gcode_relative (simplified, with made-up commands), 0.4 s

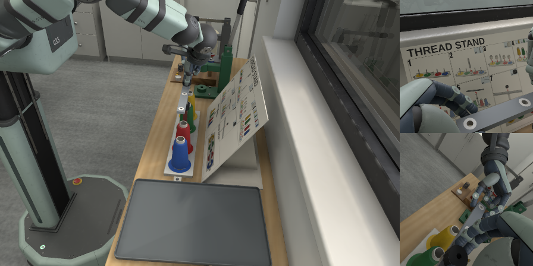R 500 -1 1008, -18 1 -98, 1 100 1, 23, tips 13 22 104, 20 57 105, 5 58 105, -8 34 55. L 499 134 991, -1 -71 -70, -100 1 1, 22, tips 12 -22 104, 20 -57 105, 6 -57 105, -8 -34 55. Base. Camera 558 -787 1430, -1 78 -62, 100 6 7

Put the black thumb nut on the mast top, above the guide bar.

T1 G91 G1 X-1.0 Y-0.2 Z0.0 A-0.1 B-0.3 C-15.4 S5.9
T1 M100 (thumb) 2.1 13.4 -5.6
T1 M100 (index) -1.0 -1.5 -1.9
T1 M100 (middle) 0.0 -1.5 -2.9
T1 M100 (ring) 0.0 -0.1 -3.2
T2 G91 G1 X0.0 Y0.0 Z0.0 A0.0 B0.0 C0.0 S21.4
